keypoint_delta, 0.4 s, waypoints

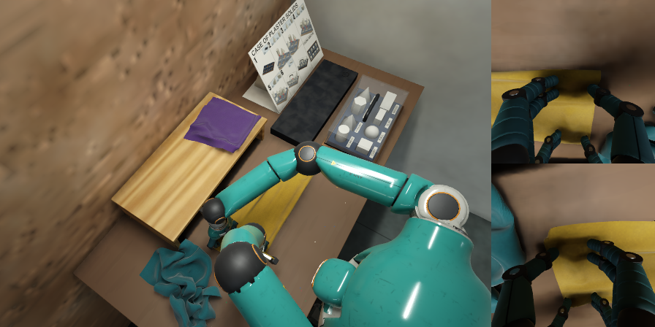R -115 1102 363, 0 100 1, 63 -1 77, 42, tips 0 -30 145, 12 29 147, -12 29 147. L -11 1103 293, 0 100 1, -57 1 -82, 43, tips 0 30 145, 12 -30 146, -12 -29 146. Base. Camera 1121, -3 86 51, 100 4 0

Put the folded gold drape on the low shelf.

R500506500497500497503499504t500500500i500500500m500500500 L499504500499501496504500504t500500500i500500500m500500500 B500500500
